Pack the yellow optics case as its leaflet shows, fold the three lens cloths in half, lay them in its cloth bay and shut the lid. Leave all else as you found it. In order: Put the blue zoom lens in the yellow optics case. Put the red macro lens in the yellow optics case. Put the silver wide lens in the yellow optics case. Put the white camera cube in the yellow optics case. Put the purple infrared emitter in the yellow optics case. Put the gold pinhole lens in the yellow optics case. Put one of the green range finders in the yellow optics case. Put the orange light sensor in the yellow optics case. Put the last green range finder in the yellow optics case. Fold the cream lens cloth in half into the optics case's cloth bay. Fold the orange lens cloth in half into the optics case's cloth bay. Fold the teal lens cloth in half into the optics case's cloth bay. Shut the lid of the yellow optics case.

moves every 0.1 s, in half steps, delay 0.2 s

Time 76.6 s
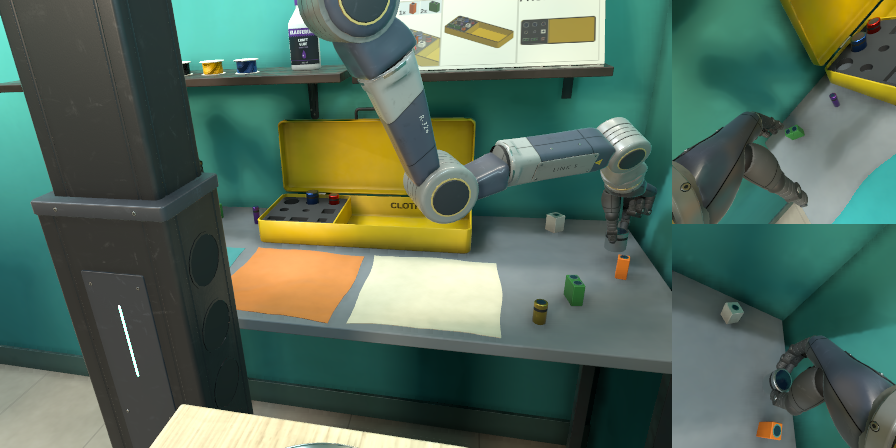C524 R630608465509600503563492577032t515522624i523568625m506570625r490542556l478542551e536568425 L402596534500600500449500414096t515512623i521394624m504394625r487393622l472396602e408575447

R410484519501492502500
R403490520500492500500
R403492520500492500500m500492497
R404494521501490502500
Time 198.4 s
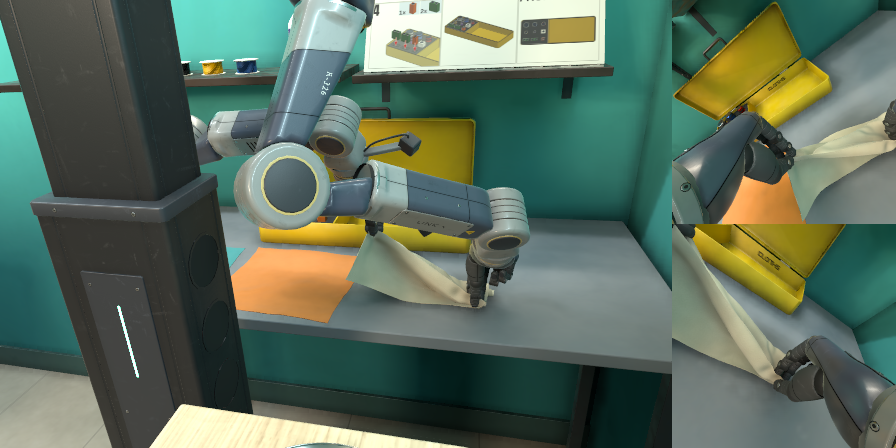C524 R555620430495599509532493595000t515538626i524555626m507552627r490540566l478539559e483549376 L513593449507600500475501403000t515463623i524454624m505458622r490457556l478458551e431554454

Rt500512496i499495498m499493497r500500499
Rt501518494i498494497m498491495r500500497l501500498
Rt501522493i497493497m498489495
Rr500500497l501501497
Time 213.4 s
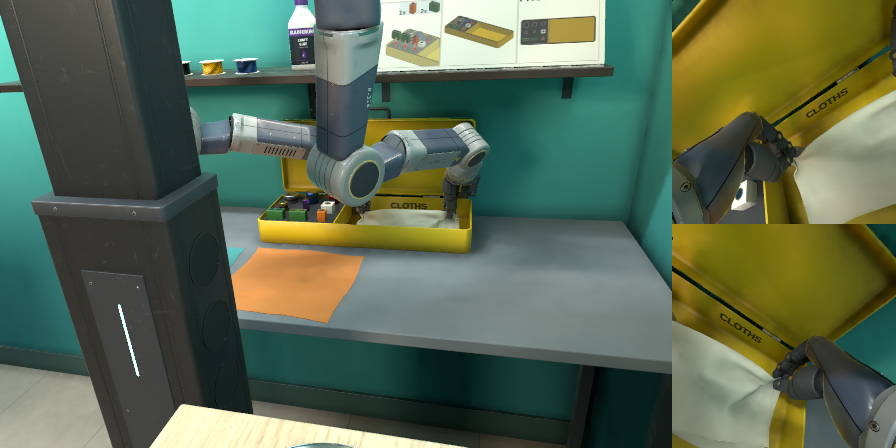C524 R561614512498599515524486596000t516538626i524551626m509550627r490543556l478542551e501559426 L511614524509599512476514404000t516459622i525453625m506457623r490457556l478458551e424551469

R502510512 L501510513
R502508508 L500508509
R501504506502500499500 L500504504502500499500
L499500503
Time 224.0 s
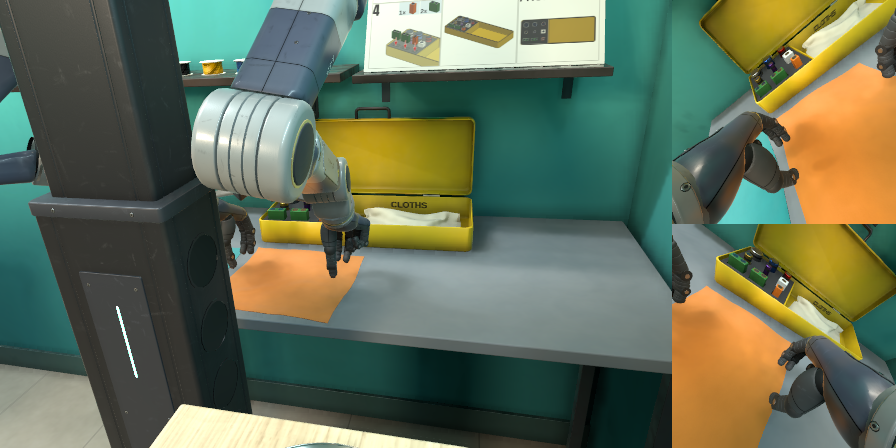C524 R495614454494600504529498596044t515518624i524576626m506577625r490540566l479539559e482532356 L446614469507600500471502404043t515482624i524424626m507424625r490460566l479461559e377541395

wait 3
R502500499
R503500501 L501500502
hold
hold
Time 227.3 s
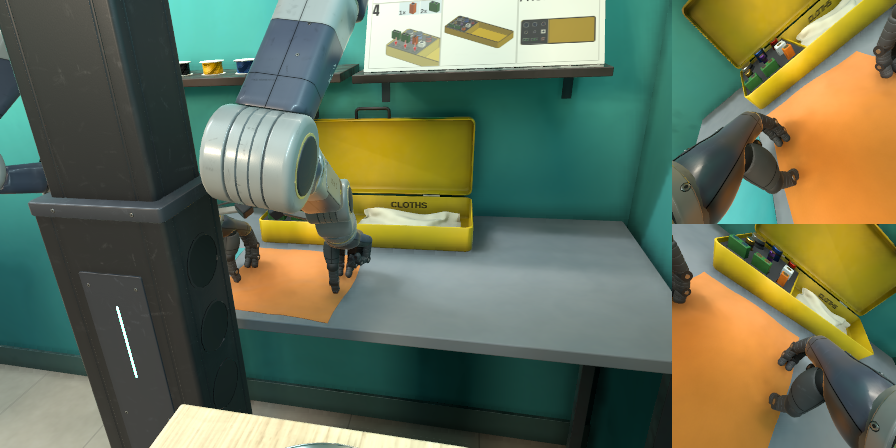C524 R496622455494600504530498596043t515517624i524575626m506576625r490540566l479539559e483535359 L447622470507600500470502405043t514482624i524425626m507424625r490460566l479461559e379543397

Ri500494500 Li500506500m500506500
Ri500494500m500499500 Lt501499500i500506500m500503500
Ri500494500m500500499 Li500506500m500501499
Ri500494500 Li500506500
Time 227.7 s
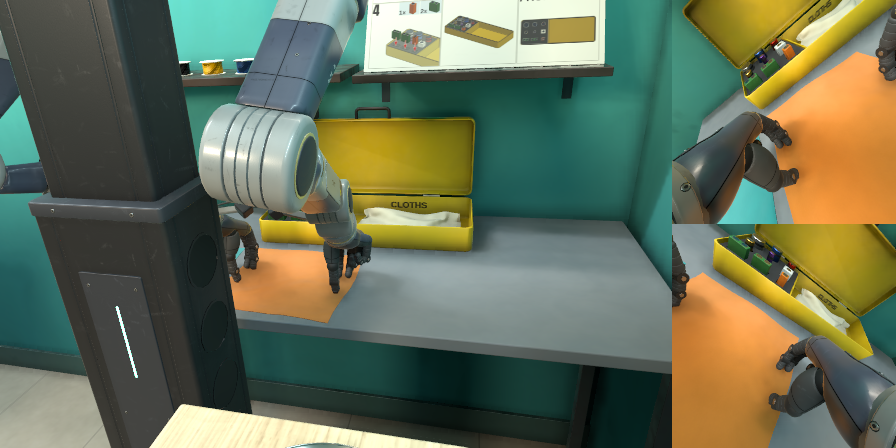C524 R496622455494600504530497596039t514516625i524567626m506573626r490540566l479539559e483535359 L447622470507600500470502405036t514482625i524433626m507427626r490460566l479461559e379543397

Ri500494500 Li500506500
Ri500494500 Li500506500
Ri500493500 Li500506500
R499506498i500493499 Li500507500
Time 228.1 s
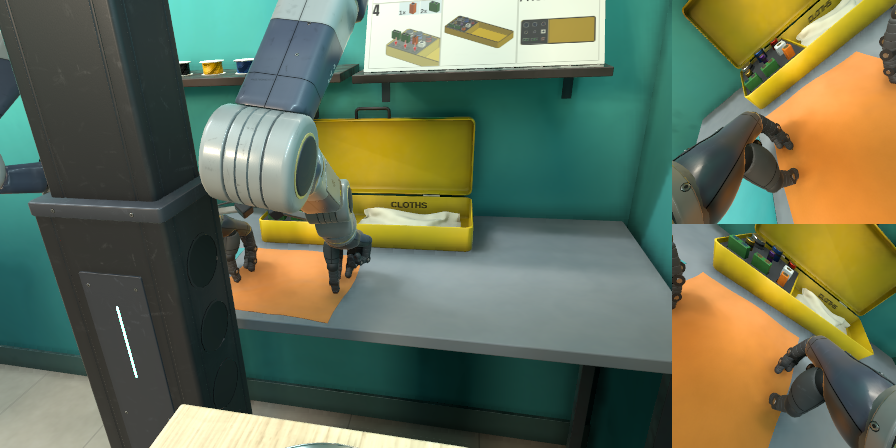C524 R496622455494600504530498595035t514517624i524559626m506574625r490540566l479539559e483535359 L447622470507600500470502405032t514482625i524441626m507428625r490460566l479461559e379543397

Ri499493499 L500508500i499507499
Ri499494499 Li499507498
Rt501504500i499499500 Lt501491499i499504498m500503499r500500499
Rt501511499i499498499m500496499r500500499l500500499 L500506500t502484497i499504498m499506498r500500497l500500497
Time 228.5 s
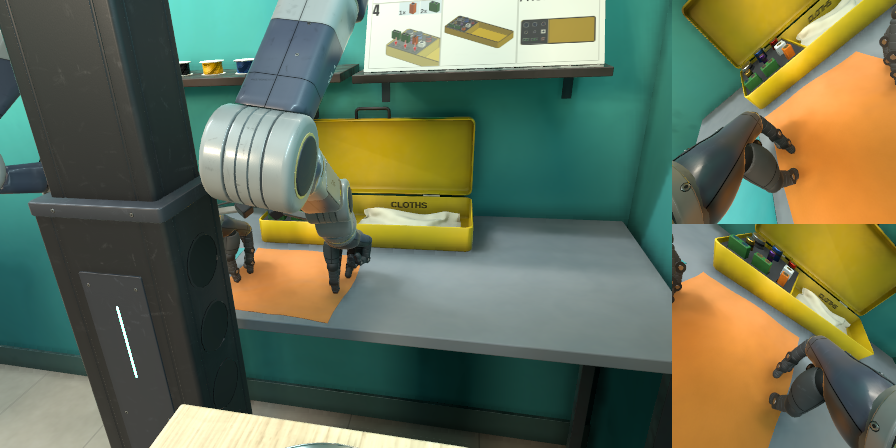C524 R496622454494600504530498596030t514518624i524551625m506574625r490540566l479539559e483535359 L447622470507600500470502405029t514482625i524449626m507428625r490460566l479461559e379544397

R500508500t502517497i498495498m500492498r500500497l500500497 Lt502479496i498505498m499509498l501500497
Rt502521496i499494498m500491498 Lr500500497
R502506503t502520496m500493499r500500497l501501497 Lt501489497i499505498m500505499r500500497l501499498
R503504505t502517496i500498499m500495499r500500497 L500504500t501492498i499506498m500505499r500500497l501500498
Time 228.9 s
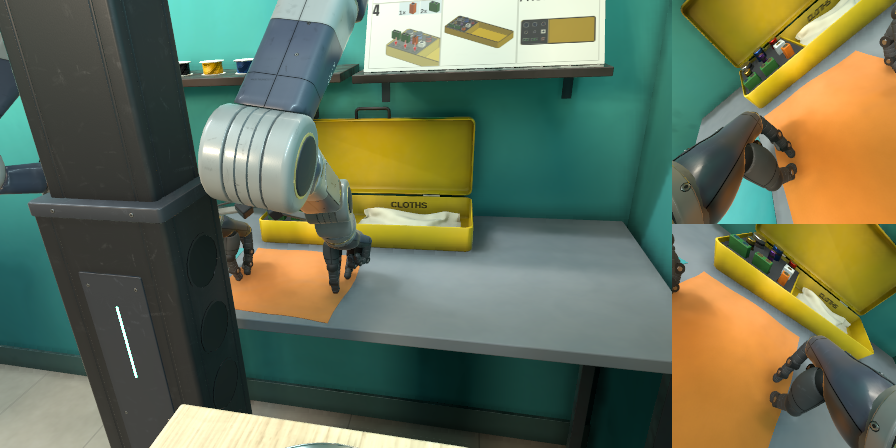C524 R496622454494600503530499596022t514520624i522544623m506570624r490540565l479539558e483535359 L447622469507600499470502405010t516470623i522455623m506434624r490460564l479461557e379544397

Rt501513497i499497499m500495500r500500497l501501498 L500506500r500500497l500500498
R501504502t501510497r500500497l500500498 L499506498t501492498m500505500r500500497l500500498
Rt501510498m500496500l500500498 L499508498t501491498m500504500l500500498
R500506500t501511497m500496499r500501497l500500498 Lt501491498r500499498l500499498
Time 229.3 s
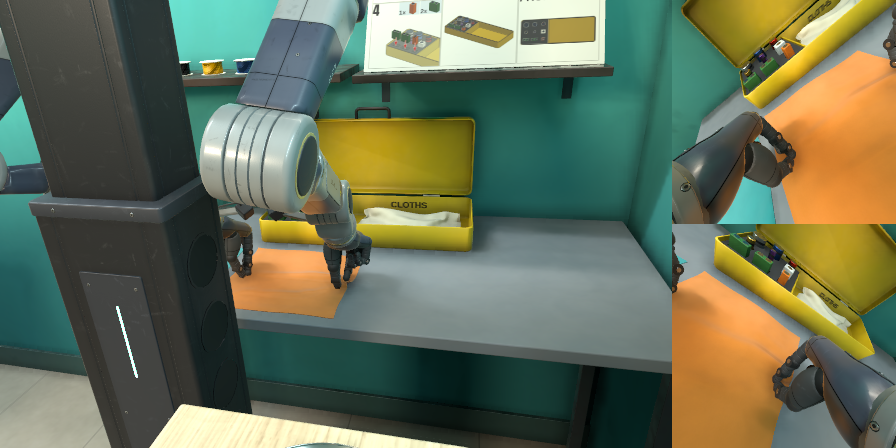C524 R496622454494600504530498596003t515535622i523543623m506562623r490540561l479540555e483535359 L447623470507600500470502405001t515464622i523456623m506439623r490460560l479460555e380544397

Rl500501498 Lt501490497m500504499
R503508501t502512497m500497499 Lr500499499l500499499
Rr499501499l500501499 Lt502490497r499499499l500499499
Rl500501499 L499506503
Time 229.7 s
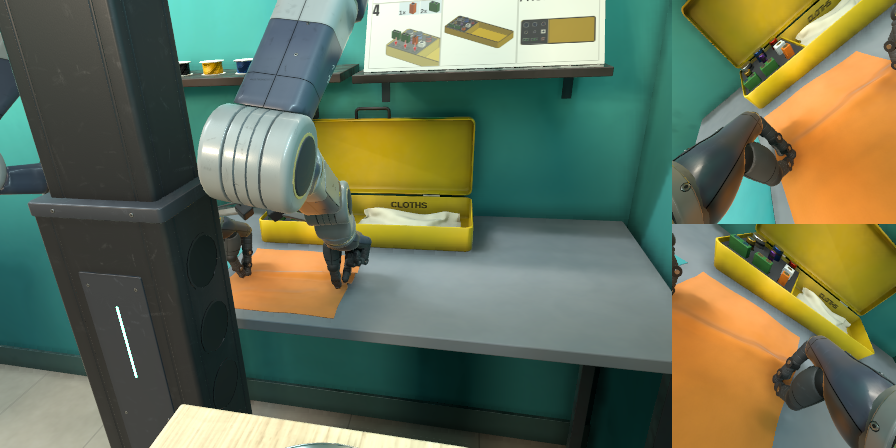C524 R496622454494600504530498595000t514536622i522543623m506558623r490541558l479540552e483535360 L447623469508600500470502405000t515463622i523456623m506443623r490460558l479460552e380543397

Rr500501499 Lm500501500r500499499l500499499
Rt502512496m500499500r500501499 Lr500499499
Rr500502499 Lm500501500r500498499
Rt502516494i498494497m500498499r500501500 Lt502487495i496507496m500503499
Rt504526488i495489494m499493497l500500501 Lt503476489i494512493m500508496r500499500l500500501
R502506503t504528487i495488494m499492496 L499504503t504474488i495514493m499508496
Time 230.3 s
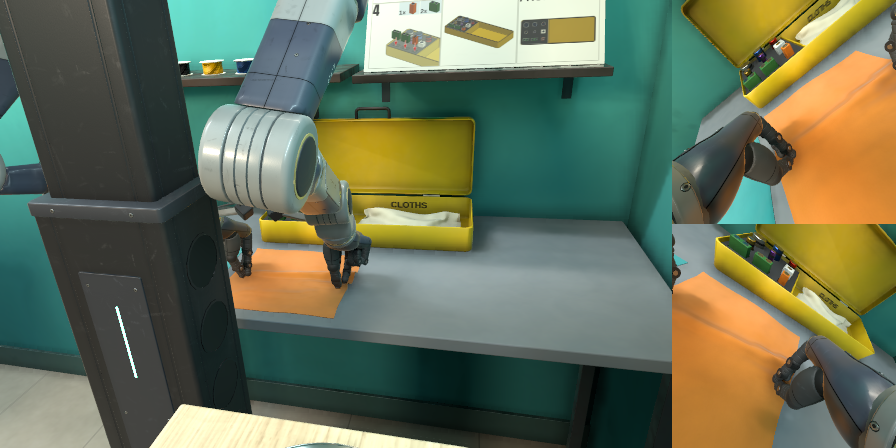C524 R496622454494600504530498595000t515537623i523543623m506556622r490543556l478542551e483535359 L447623469507600500470502405000t515462622i524456624m506445622r490457556l478458551e380544397

R502502503t503517493i498498498m500501500r500499502 L499502503t504486495i499504498m500499500r500501502l501501502
R503498501t503489503i501516503m501515504r500499504l500499503 L501498502t503510503i502485503m500485504r500501504l501501503
R502496499t502472505i503532503m501523504r500498505l500498504 L501494502t502525504i503472503m501477504r500502505l500502505
R500494500t502471505i501531502m500520503l501498506 L500494500t502526503i501471501m500478503l500501503
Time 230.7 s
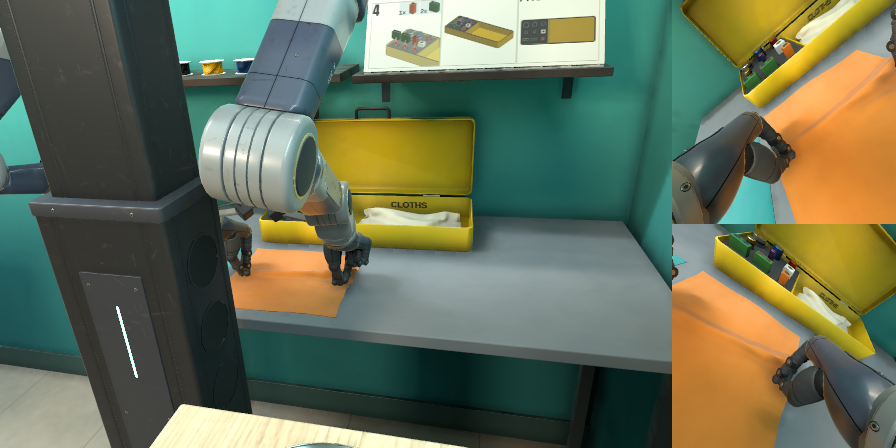C524 R496623454494600504530498595000t513545620i523544623m506555621r490542557l478542552e483536360 L447623470507600500470502405000t513457621i523456624m506447621r490458557l478459552e380544397

R499494503i499524500m500515502r500500502l501499505 L500496500i499474498r500500502
R500496504t500491500i499510499m500505501r500500502 L500496500500498500500t500507500i499487498r500500502l500500502
R502498503499498498500t500498500i500502500m500501500r500500502 Li500496500r500500502
R502500503499496498500m500499500r500500502 L498500501500498500500i500502501r500500502
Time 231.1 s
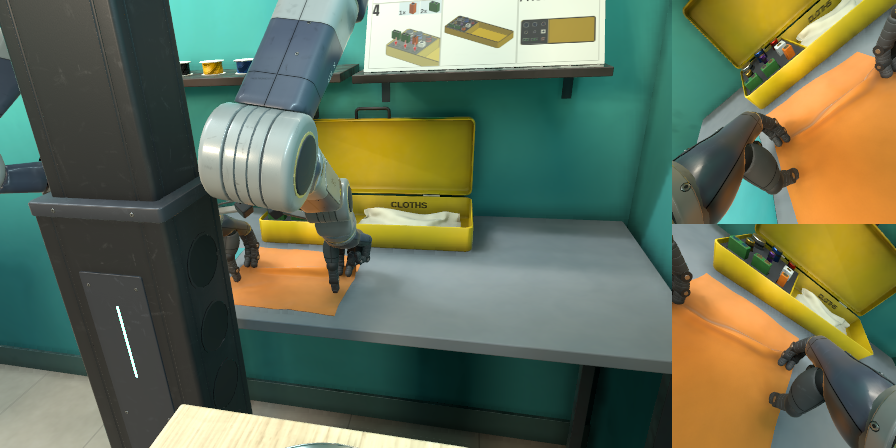C524 R496622455494600504530498595046t515517625i524578625m506578625r490541562l479539558e483535359 L447622470507600500470502405045t515483624i524423625m506423625r490459562l478460556e379543397

R500500504m500499500r500500502 L498500501499498503500r500500502l501500501
R500500504500498500500i500499500 L500500500499496503500
R502500503500498500500r500499502 Ll501500501
R503502505500498500500 L498500501500498500500r500501501l500501501
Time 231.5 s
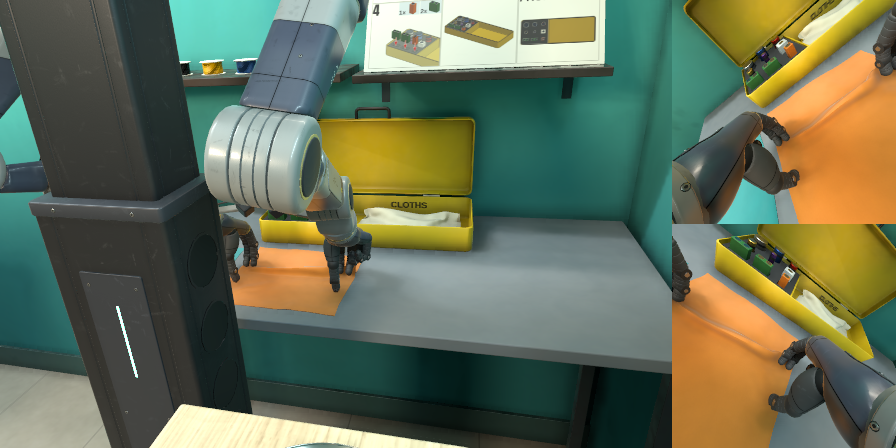C524 R496621455495600503528498596047t515516625i524578625m506578625r490541565l479539559e484536360 L446621470506600500472501404046t515484624i524423625m506422625r490459565l478460558e380543396

R501500506499498498500 L498500501500498500500
R502500503499496498500 L498500501500496500500
R502500503
L499500498501498502500
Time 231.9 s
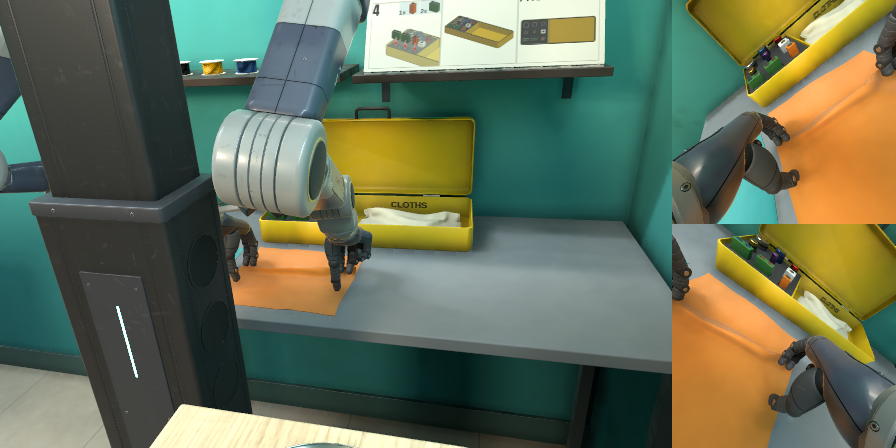C524 R497621456495600503526499597047t515516625i524577625m506578625r490540566l479539559e485537360 L446621470506600500474501403046t515484624i524423625m506422625r490460566l478461559e381543396

R501500502
R499500503500498500500
hold
hold
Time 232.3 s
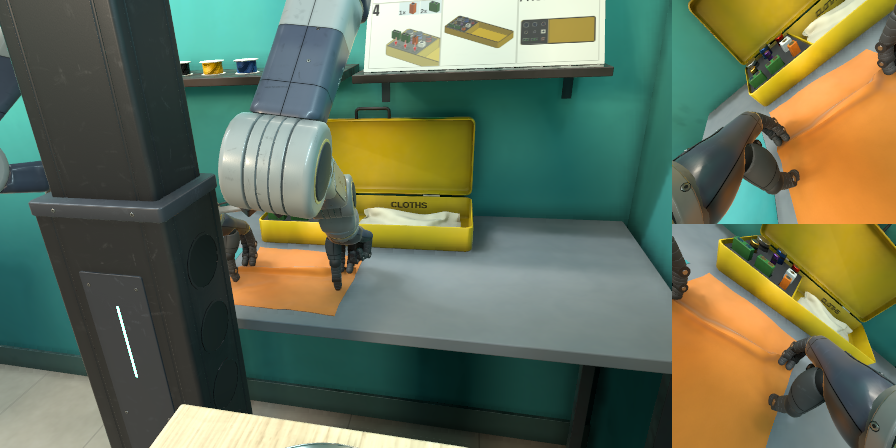C524 R497621457495600503525498597047t515516625i524577625m506578625r490540566l479539559e486537360 L446621470505600500476502403046t515484624i524423625m506422625r490460566l478461559e381543395

hold
R500498500 L501498502
R501496502 L500496504
R502494503 L500494504
R501494506498500501500 L501494506497498499500
R502500508 L501502506
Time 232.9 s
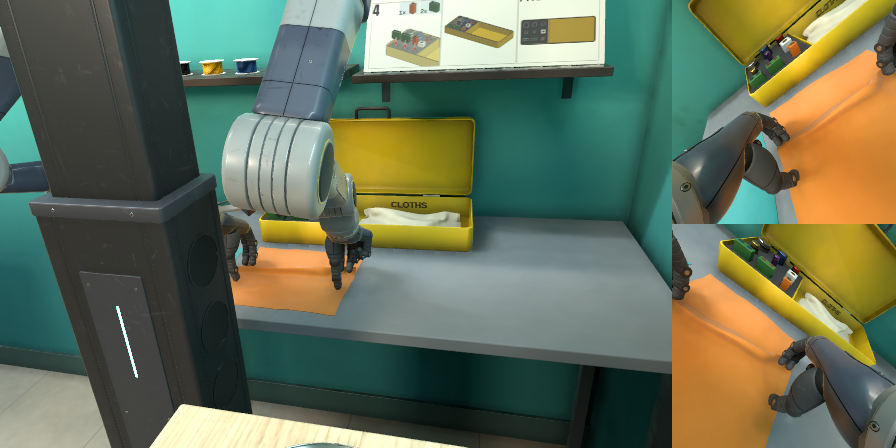C524 R497621457495600503524499597047t515516625i524577625m506578625r490540566l479539559e487538360 L446621470505600500476502403046t515484624i524423625m506422625r490460566l478461559e381543395

R502506508 L501508506500500500500
R502508503 L502508503
R501506502 L501504502
L500502500
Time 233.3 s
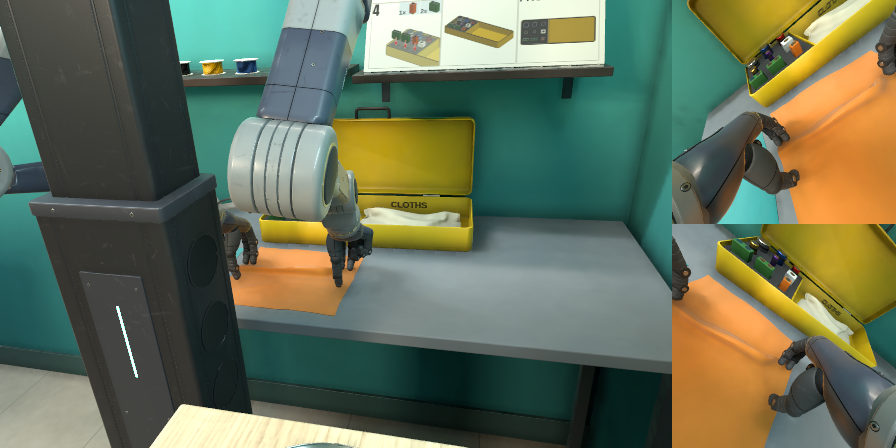C524 R497621459495600502524499597047t515516625i524577625m506578625r490540566l479539559e488539361 L447621471506600499476501403046t515484624i524423625m506422625r490460566l478461559e382544397

hold
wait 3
R497502499
hold
R500502500
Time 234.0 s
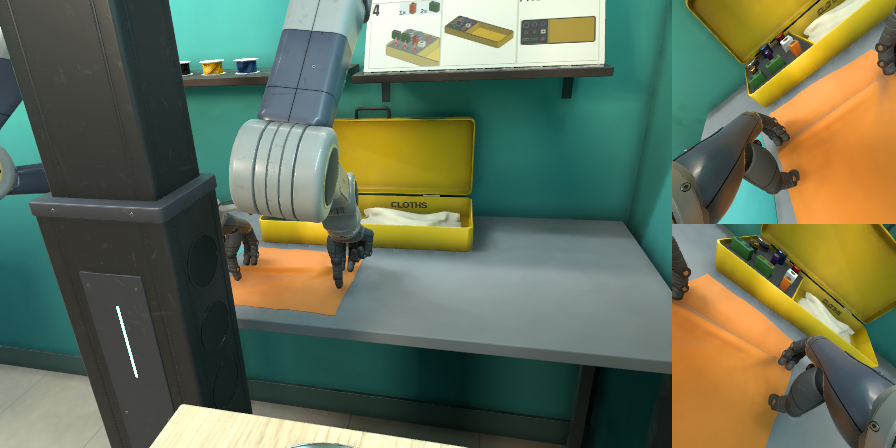C524 R497622459495600502524499597046t515516625i524577625m506577625r490540566l479539559e488539362 L447622472506600499476501403046t515484624i524423625m506422625r490460566l478461559e382544397

hold
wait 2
R500504500 L500504500
Rm500501501 L500506500
R499506498
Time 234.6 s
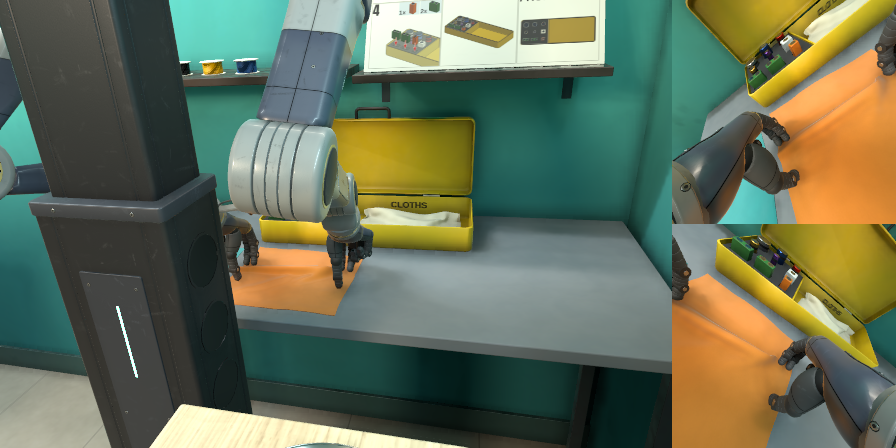C524 R497622459495600502524499597046t515516625i524577625m506577625r490540566l479539559e488539362 L447622472506600499476501403046t515484624i524423625m506422625r490460566l478461559e382544397

L500506500
Lm501500501
Rm501502501
Lt501499500
Lt501498501
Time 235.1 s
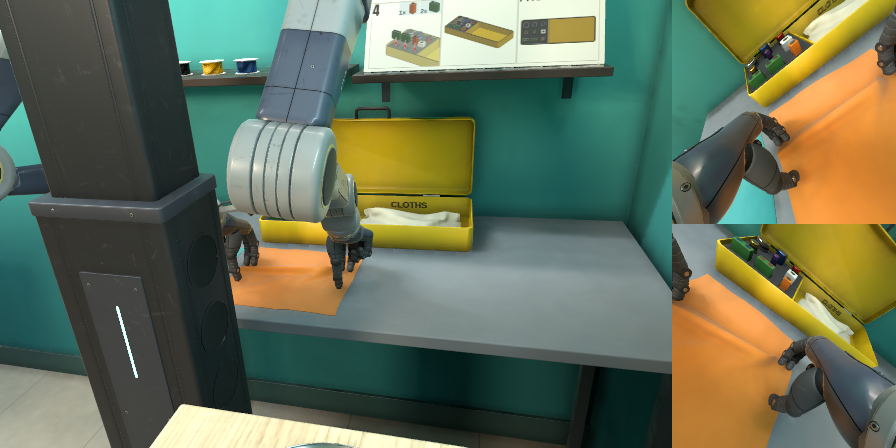C524 R497622459495600503524498597046t515516625i524577625m506577625r490540566l479539559e487539362 L447622472506600500476501403047t515485624i524423625m506423625r490460566l478461559e382544397

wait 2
Rt500506499i500495500m500496500 Lt500494500i500505500m500505500
Rt500505500
Rt500505500i500495500m500495500 L500506500i500505500m500505500
R499508498t500504500i500495500 Lt500498499i500505500m500505500
Rt500505500i500495500m500496500 L499504498i500505500m500505500
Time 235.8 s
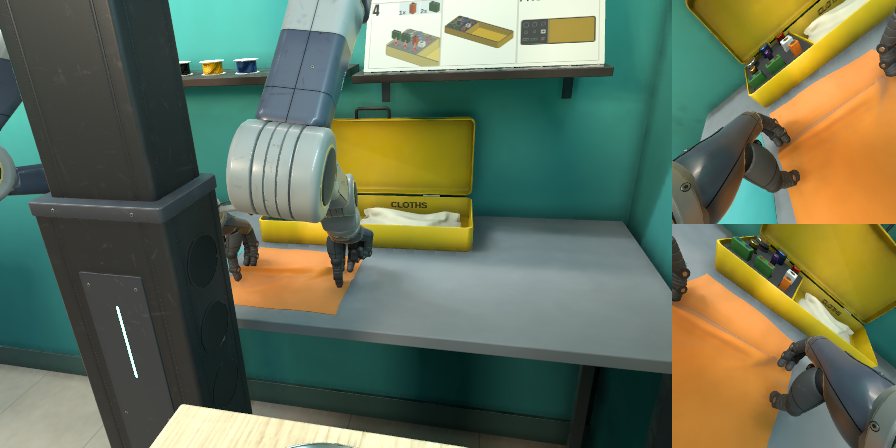C524 R497622459495600503524498597039t515520624i524573625m506575625r490540566l479539559e487539362 L447622472506600500476501403043t515484625i524427625m506425625r490460566l478461559e382544397

R499506498i500495500m500496501 Li500505500m500506500
Rt500506500i500495500m500500501 L501506497i500505500m500501500
Rt500506500i500495500m500501500 L501508497i500505500
Rt500506500i500495500 Li500505500
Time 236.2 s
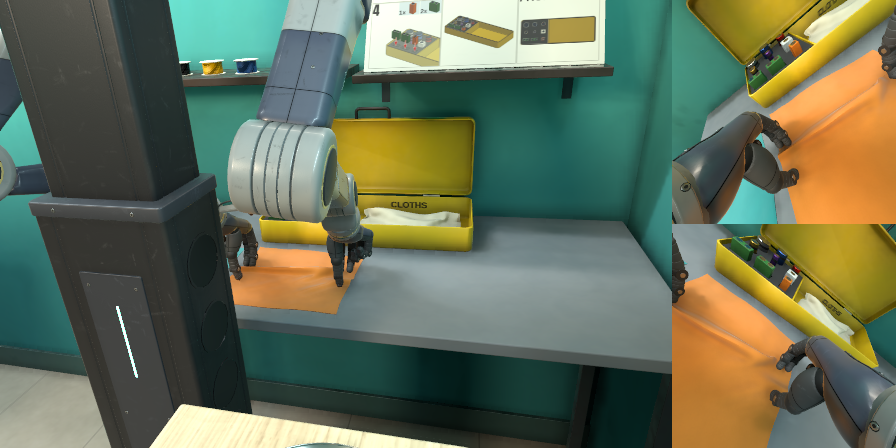C524 R497622459495600503524499597033t515523625i524567625m506573625r490540566l479539559e488540362 L447622472506600500476502403037t515482624i524433625m506427626r490460566l478461559e382544397

Rt500506499i500495500 Li500505500
Rt500507500i500495500 Li500506500
Ri500494500 Li500507499
Rt500502500i500494500m500501501 Li500508499
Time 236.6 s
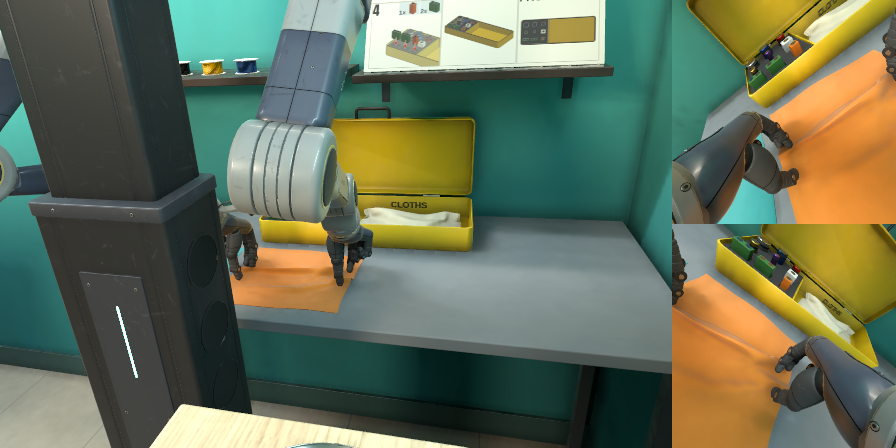C524 R497622459495600502524499597027t515526625i524561626m506575625r490540566l479539559e488540362 L447622472506600500476502403035t515482624i524437626m506427625r490460566l478461559e382545397

Rt500501499i500494500 Li500506499
Ri500494500 Li500505500
Ri499494499 Li499506500
Ri499494498 Li499506499
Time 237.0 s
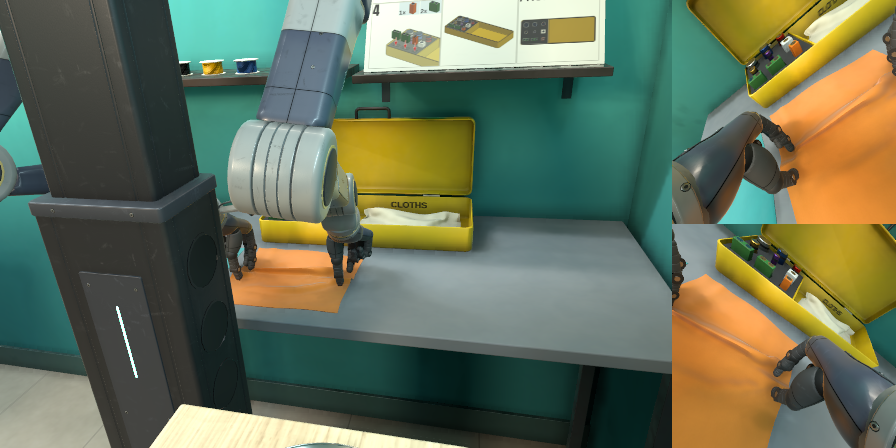C524 R497622459495600502524499597023t514526625i524554626m506575625r490540566l479539559e488540362 L447622472506600500476502403031t515482624i524444626m506427625r490460566l478461559e382545397

Rt502517496i498494497m500494499r500500499l500500499 Li499508498
Rt503530489i497490495m500487496r500500497l500500497 Lt501491499i499505498m500503499
Rt505537483i496486493m499482494 Lt502477495i497510496m499510497r500500498l501499498
Ri495484492r500500497l501501497 L498506497t504464489i495515493m499516495r500500497
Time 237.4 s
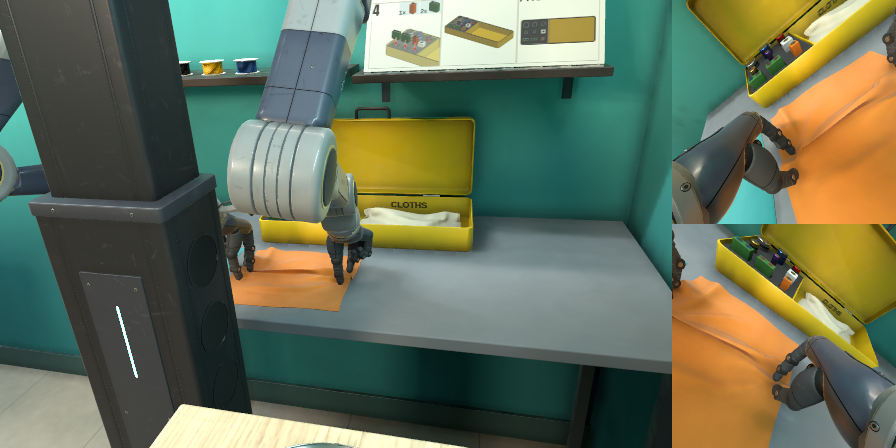C524 R497622459495600502524499597011t515534623i523547624m506573624r490540566l479539559e487540362 L447622472506600500476502403028t514482624i524450625m507428625r490460566l478461559e382545397

R500506500t506524488i495483492m500493498r500500497 Lt504464487i495515493m499516495r500500497l501500497
Rt506520490i495482492m500494499r500500497l501501498 Lt503472488i495515492m500511496r500500497l500500498
Rt506521489i494483491m500493498r500500497l500500498 Lt503472488m500507498r500500497l500500498
Rt507522489i494483491m500492498r500500497l500500498 L502506499t503472488m500505499r500500497l500500498
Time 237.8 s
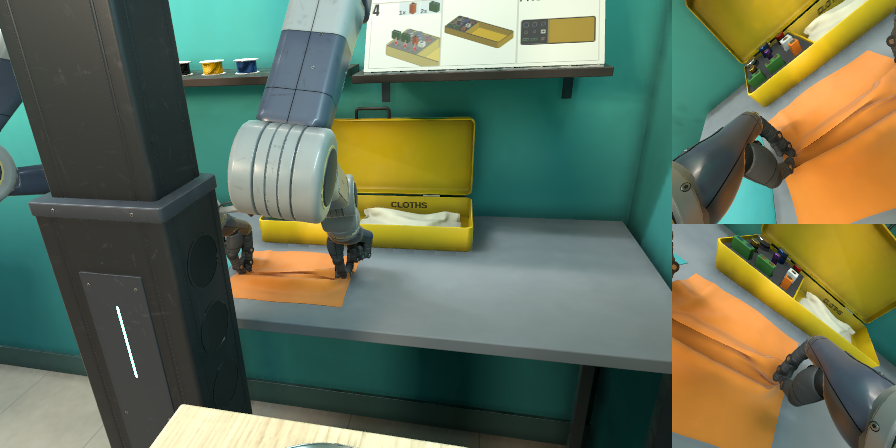C524 R497622459495600502524499597000t512547619i523546624m506561621r491540561l479540555e488540362 L447622472506600500476501403000t516465621i524454624m505446620r490460563l479461557e382545397

Rt507523488m500490497l500500498 Lt504472487m500504499r500500497l501499498
Ri494486492r499501498l500501498 Lt504472487i494518491m500505499l500499498
R500508500t507523488m499489496 Lt504472487m500506498r500499498l500499498
Lt504471486l500500498
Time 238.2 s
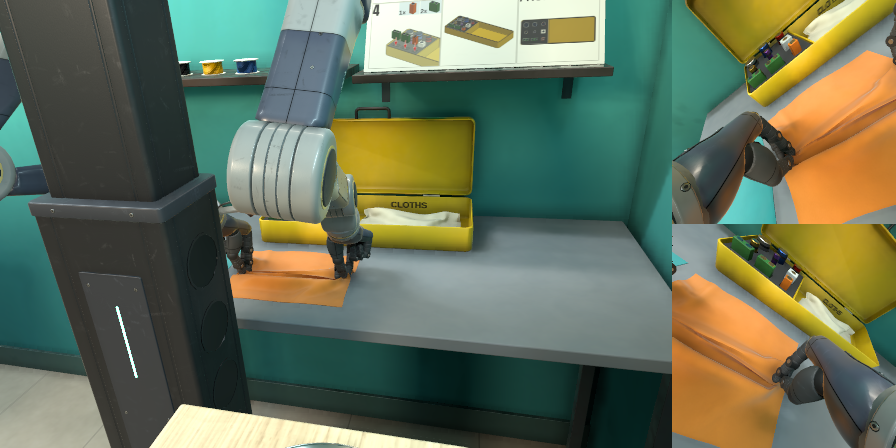C524 R497622459495600502524499597000t512549619i523544624m506561623r491540558l479541552e487540362 L447622471506600500476501403000t516462622i523452625m506449620r490460559l479460554e382544397

Rr500501499 Li493519490m499506497r499499498l500499498
Rm500488495 Lt504471486
Rt508523487r500501499 Lr500499499
Rr500502499 Lt504471486r500498499
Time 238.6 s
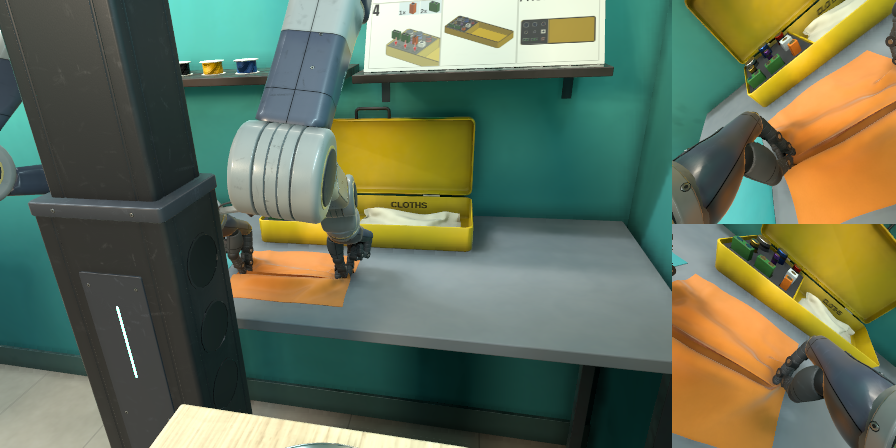C524 R497622459495600502524499597000t511550620i522541622m505562623r490541557l478541551e487540362 L447622472506600500476501403000t515462622i524452625m506451620r490459557l478459551e382544397

Rm500487495 Lm500505498
hold
Rt507519489i496491495m499489495 Lt503474488i493517492m500503499
R500504500t506515492i497493496m499491496 L500504500t502478491i494515493m500501500
R500502500t506512494i498495497m500493497 L500500500t502481493i494514494m500499500
R502498499t505510496i498496498m500494498 L500496500t502483493i495513494m500499500
R501492497t505509496 L500492500t501485494i495512495m500499501
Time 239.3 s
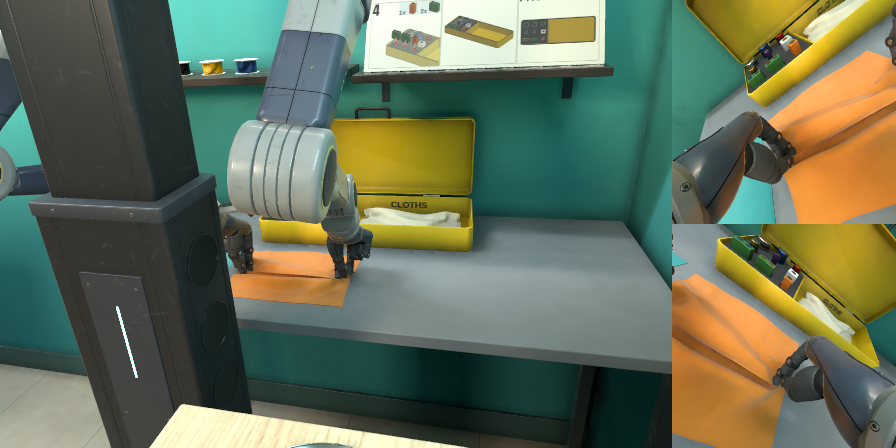C524 R497622459495600502524499597000t512550620i522541622m506562623r490543556l478541551e487540362 L447622471506600500476501403000t516461622i524451625m506452620r490457556l478458551e382544397

R500488500501500502500t505508497i498496499m500495499 L500488500t501486495i494511495
R498486501t505507497 L500484500t501488495
R500484500t505506498 L500484500t502488496i495510496m500500499
R500484500m500496499 L500486500499500498500t503489496
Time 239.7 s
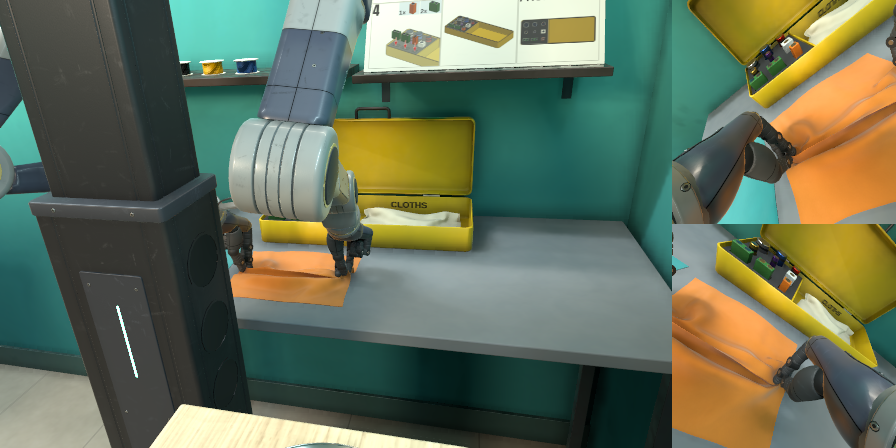C524 R497620459494600502524499597000t511549620i521543623m506562624r490543556l478541551e488539361 L447620472506600499476501403000t514460622i525453625m506450622r490457556l478458551e382544397

R500486500 L502486499i496509496m500499500
R498488501 L500488500t504490497m500500501
R498494501501500502500t505506497i500496498 L500494500
R500496500 L500496500m500501500
